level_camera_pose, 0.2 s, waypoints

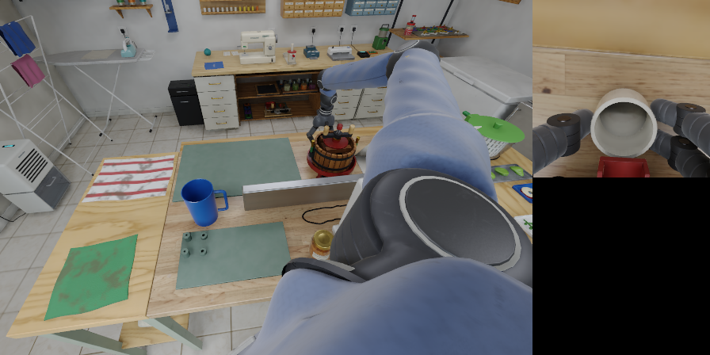R 293 767 1002, 1 100 2, 99 -1 15, 47, tips 0 -35 176, 15 35 178, -15 34 178. Base. Head -47 46. Camera 801, 0 73 69, 100 0 0
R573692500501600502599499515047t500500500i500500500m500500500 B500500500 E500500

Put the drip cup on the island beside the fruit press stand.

R574692497501600502599499514032t500510497i500490498m500492498 B500500501
